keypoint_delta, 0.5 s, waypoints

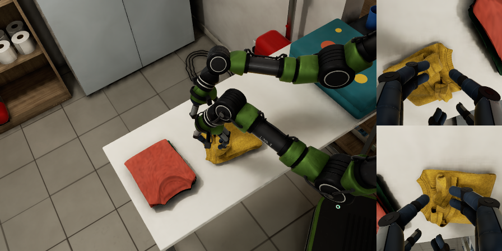R -52 1042 782, 5 100 -5, 89 -3 45, 33, tips 0 -25 146, 12 25 147, -12 24 146. L -38 1041 671, 5 100 6, -98 3 20, 32, tips 0 25 145, 12 -24 146, -12 -24 146. Base. Camera 1136, -9 81 58, 99 12 0

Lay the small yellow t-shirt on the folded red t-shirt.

R618474545464488479470506484t500499500i500501499m500500500 L644475534456489488457507511t500500500i500500500m500499500 B500500500
